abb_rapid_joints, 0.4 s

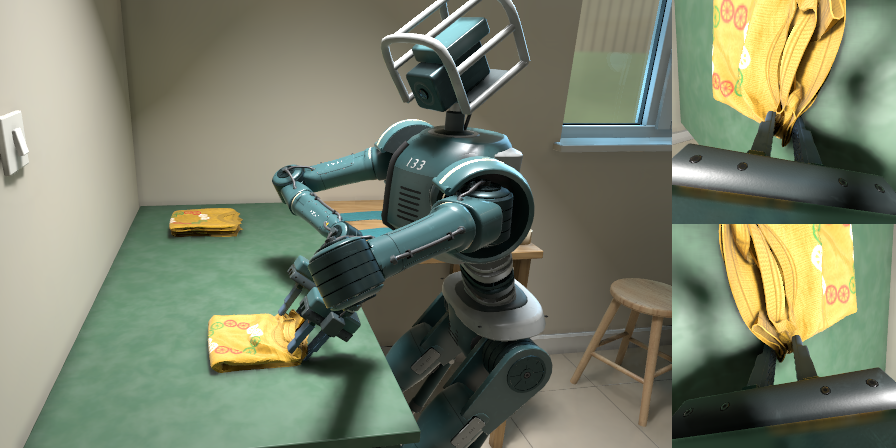R joints 72 22 -107 129 26 -92 21, 358 -24 23, 59 10 -80, 80 1 60, 22. L joints 87 36 -126 141 22 -84 33, 347 124 23, 60 -4 -80, -80 -6 -60, 23. Torso joints 316. Base. Camera 436 1079 616, -15 -93 -33, -99 15 3
T_ROB_R: MoveAbsJ [72.4,21.6,-107.3,129.4,26.2,-91.9,21.5], vmax, fine, tool0;
T_ROB_R: g_MoveTo 22.5;
T_ROB_L: MoveAbsJ [87.2,35.5,-126.1,140.8,22.5,-83.6,33.4], vmax, fine, tool0;
T_ROB_L: g_MoveTo 23.0;
Set_torso [315.8];
Set_base [0.0,0.0,0.0];

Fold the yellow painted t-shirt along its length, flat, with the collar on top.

T_ROB_R: MoveAbsJ [73.1,22.0,-106.3,129.0,27.4,-91.3,20.5], vmax, fine, tool0;
T_ROB_R: g_MoveTo 30.5;
T_ROB_L: MoveAbsJ [88.1,35.9,-125.4,140.3,23.8,-82.7,32.4], vmax, fine, tool0;
T_ROB_L: g_MoveTo 30.0;
Set_base [-0.2,0.1,0.0];
